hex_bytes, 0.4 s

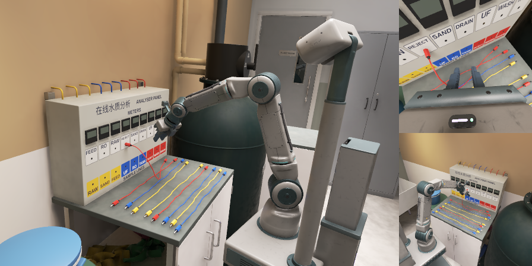R -161 389 1213, -45 77 45, 71 0 71, 28. Base. Camera 605, 2 28 96, 100 -7 0

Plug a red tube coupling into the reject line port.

770C8294A5C3807AD5BF5800800800
